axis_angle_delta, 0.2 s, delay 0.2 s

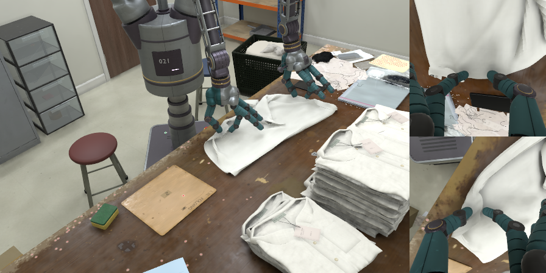R 529 268 798, 2 1 -100, 8 100 1, 27, tips 0 -30 232, 37 164 207, 0 26 235, -37 164 207. L 294 674 802, 19 17 -97, -75 -62 -25, 52, tips 0 41 232, 37 -164 206, 0 -39 234, -37 -164 207. Camera 1999 247 1851, -80 -4 -60, 2 99 -10

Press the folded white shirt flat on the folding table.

right position: 0.0 0.0 0.0; gripper: 1.4; thumb: 0.0 0.6 0.0; index: 0.0 -0.1 0.0; middle: 0.0 -0.8 0.0; ring: 0.0 0.0 0.1
left position: 0.0 0.0 -0.1; rotation: 0.54 -0.84 0.01 0.2; gripper: 5.4; thumb: 0.0 0.3 0.1; index: 0.0 0.0 0.0; middle: 0.0 0.0 0.0; ring: 0.0 0.1 0.0
